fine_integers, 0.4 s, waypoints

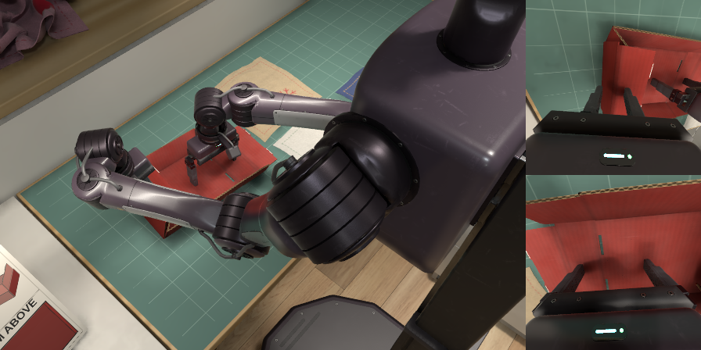R 506 -7 15, 2 0 -100, 11 99 0, 110. L 531 186 71, -2 -25 -97, -10 -96 25, 39. Base. Camera -75 503 979, 39 -47 -79, -75 -67 3
50587,-661,1481,1728,31152,2,11000,53100,18572,7135,28808,-1553,-128,3905,0,0,0

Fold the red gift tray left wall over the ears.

49740,-613,81,1800,31363,70,11000,52770,17741,4735,29626,-1608,-125,3606,16,17,-5
